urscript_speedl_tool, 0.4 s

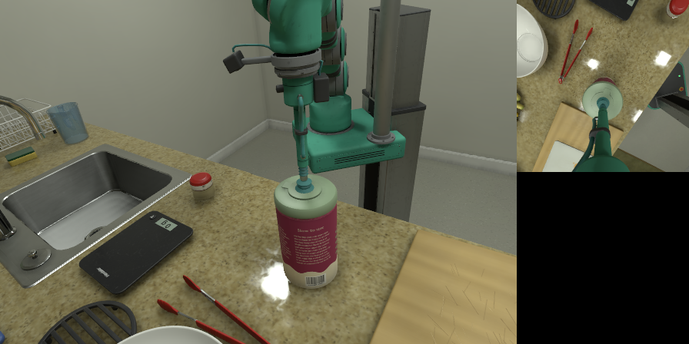R 36 344 470, -1 100 -4, -1 4 100, 0. Camera 533, -7 53 85, 99 13 0

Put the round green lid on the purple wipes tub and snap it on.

speedl(in_tool([0.002, -0.006, -0.035, 0.00, 0.00, 0.00]), a=5)
rq_move(0)
